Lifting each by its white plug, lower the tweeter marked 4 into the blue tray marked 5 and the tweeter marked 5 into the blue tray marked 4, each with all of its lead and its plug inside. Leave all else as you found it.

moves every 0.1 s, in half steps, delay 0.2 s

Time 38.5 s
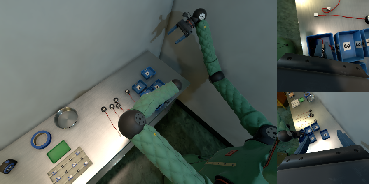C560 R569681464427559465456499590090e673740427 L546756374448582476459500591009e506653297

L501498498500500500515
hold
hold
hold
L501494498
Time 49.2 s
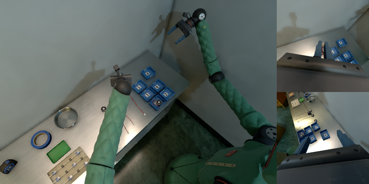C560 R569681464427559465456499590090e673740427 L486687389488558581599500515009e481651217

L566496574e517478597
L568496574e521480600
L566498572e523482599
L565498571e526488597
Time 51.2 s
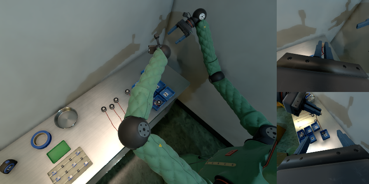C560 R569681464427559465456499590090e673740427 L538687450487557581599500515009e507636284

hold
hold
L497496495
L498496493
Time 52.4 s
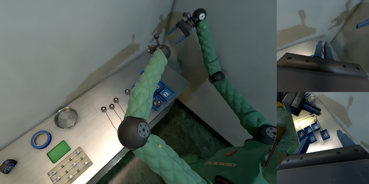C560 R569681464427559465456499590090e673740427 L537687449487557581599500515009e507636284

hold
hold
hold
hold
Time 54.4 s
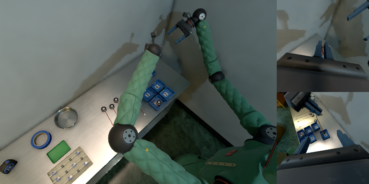C560 R569681464427559465456499590090e673740427 L538687450518558580597500478009e496654283

L503496497501524498500
L503496497502520499500
L503496497502518501500
L503496497500516500500
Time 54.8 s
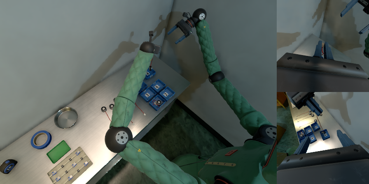C560 R569681464427559465456499590090e673740427 L539687450533557575592500460009e492667286

L503496497500512500500
L501496498500510500500
L501498498500506500500
L503498497500504500500
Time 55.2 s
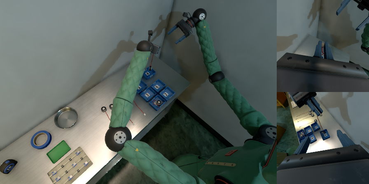C560 R569681464427559465456499590090e673740427 L539687451540558571587500451009e491672288

L501504496
L499518496
L499538496
L499556498
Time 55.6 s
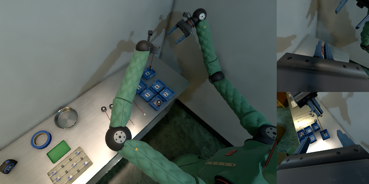C560 R569681464427559465456499590090e673740427 L540688451541558570586500449009e491674288

L488564499e495546511
L471562498e493548508
L445540496e492552506
L423520498e494552507
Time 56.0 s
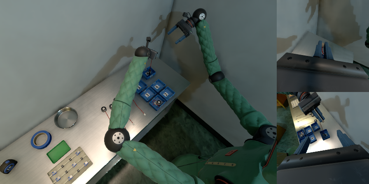C560 R569681464427559464456500590090e673740427 L538701451541558570586500449009e489679288

L415514500e497548510
L414520502e500548515
L415526498e500546515
L419532491502496501500
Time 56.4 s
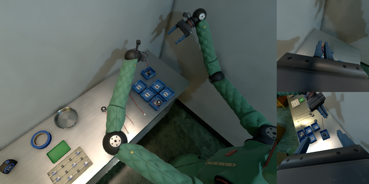C560 R569681464427559465456499590090e673740427 L521707451542558570586500449009e487687286

L438540471502488501500
L455548449500482500500
L476546434500480500500
L493542433500482500500
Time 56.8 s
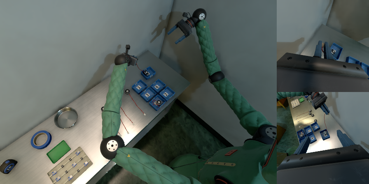C560 R569681464427559464456500590090e673740427 L505717448537557573589500454009e484693282

L500526456
L501508484
L502500499498500499500
R501498498
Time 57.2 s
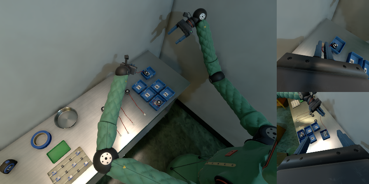C560 R569680464427559465456499590090e673740427 L504724437530557576593500463009e478692268

L501496498
L502498492502498501500
L508514465502492501500
R499496498 L514528437501486502500e488478455
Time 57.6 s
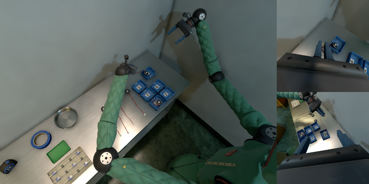C560 R569681464427559465456499590090e673740427 L503725437529557576593500464009e478692268

L524530426500484500500
L533530424500484500500
L542532429500482500500
R501498498 L548530435498482499500
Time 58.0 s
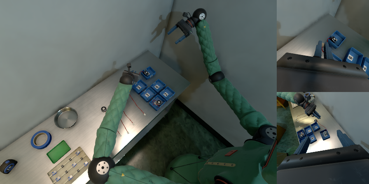C560 R569680464427559465456499590090e673740427 L507731424521557579597500474009e475685257

L555530439498482499500
L562530445498482499500
L570526454498482499500
L574518468500482500500
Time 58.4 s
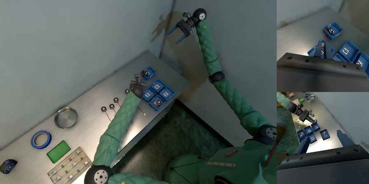C560 R569681464427559464456499590090e673740427 L520739409508557582599501489009e474681247

L581512480500480500500e502538542
L583506493500480500500e509528561
L586502506500480500500e518520580
L582502518498480499500e526514595
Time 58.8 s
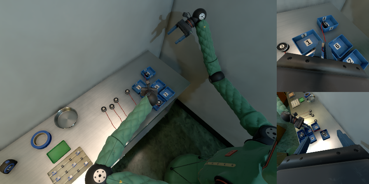C560 R569681464427559465456499590090e673740427 L537742404496558582600500504009e474688253

L581502528498480499500e534512606
L576500539498482501500e541508610
L571498548499482502500e546508612
L565498557500482500500e551508609
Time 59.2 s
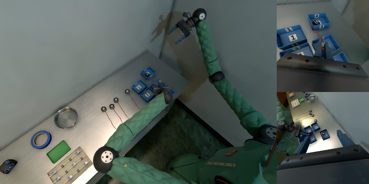C560 R569681464427559465456499590090e673740427 L554743411485559579598500519009e480690274

L554498564498480499500e556508606
L545498567498482499500e559510599
L534496575498482499500e560510593
L521496579498480499500e561508585
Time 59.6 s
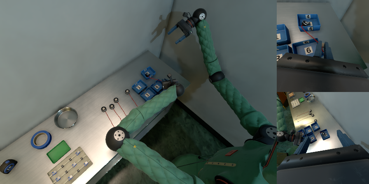C560 R569681464427559465456499590090e673740427 L566744423475560576595501531009e489689291

L509496584498480499500e564510581
R499496496 L495496582498482499500e557516569
L481494580499482498500e551516559
L469494576499482498500e551514555
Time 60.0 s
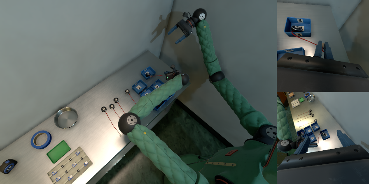C560 R569681464427559465456499590090e673740427 L570744441464562570590501545009e503689310

L456496571498482499500
L443496567498480499500
L430494552499480498500
L421494541499482498500
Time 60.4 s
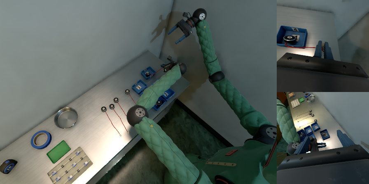C560 R569681464427559465456499590090e673740427 L563744458456564563582501557009e513691321

L413494518499482498500
L411494497498480499500e498512499
L420494468498480499500e485504487
L432494447499482498500e472504475
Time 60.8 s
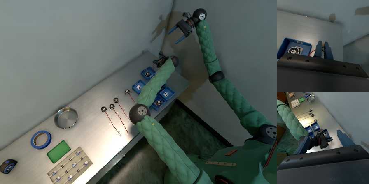C560 R569681464427559465456499590090e673740427 L543744466447566554572501570009e515693323

L456496437499488498500
L475500436
L489500451500498500500
L497500468500498500500
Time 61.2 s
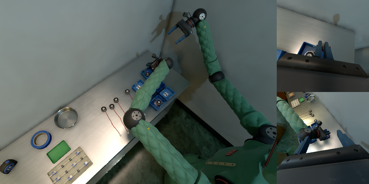C560 R569681464427559465456499590090e673740427 L533743455443567548565500576009e509691317

L501500484
R501498498
hold
L501496498
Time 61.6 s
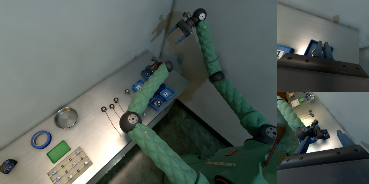C560 R569681464427559465456499590090e673740427 L532744450443567548564500576009e504691312

hold
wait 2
R499496496 L502496499
hold
L501496498
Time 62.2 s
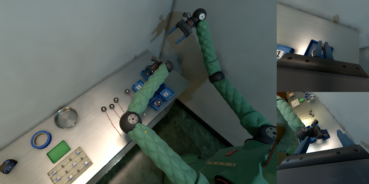C560 R569681464427559465456499590090e673740427 L532744450443567548564500576009e504691312

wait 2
L497500495
L495504490
L488512484
L483520478
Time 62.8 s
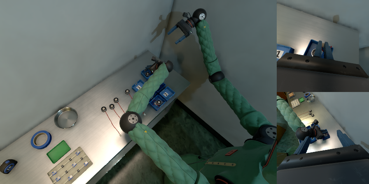C560 R569681464427559465456499590090e673740427 L532744450443567548564500576009e504691312

L484530477
L491534483
R501496498 L507524496
L522508509
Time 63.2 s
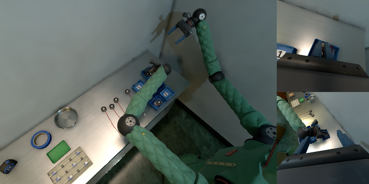C560 R569681464427559465456499590090e673740427 L529749446443567548565500576009e501694309

L525500507
R501496496 L517498499
hold
hold
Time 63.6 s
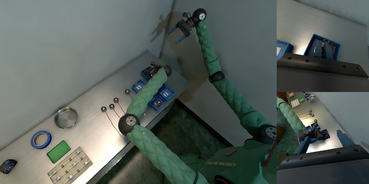C560 R569681464427559464456499590090e673740427 L533753447443567548564501576009e503696311

R499496496
L501498498
hold
hold
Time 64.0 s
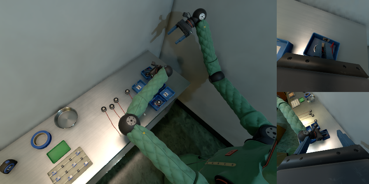C560 R569681464427559465456499590090e673740427 L533753447443567548564500576009e503696311

L499496496
Le506506508
hold
hold
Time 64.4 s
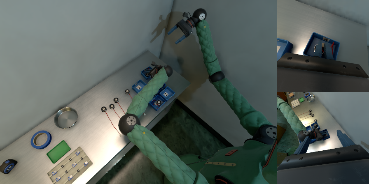C560 R569681464427559465456499590090e673740427 L533753446443567548564500576009e503696311

hold
hold
L502496492
L504496487
L508496479
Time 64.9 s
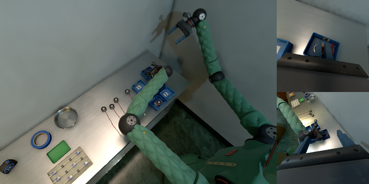C560 R569681464427559465456499590090e673740427 L533753446443567548564500576009e503696311

L509498476
L508498479
L506498485501500498500
hold
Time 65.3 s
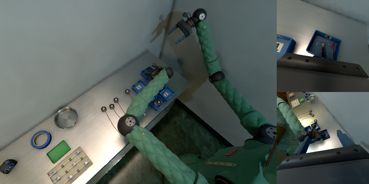C560 R569681464427559465456499590090e673740427 L534753443443567548565500576009e501695309

hold
hold
L497492497
L494486498
L490476499502498501500
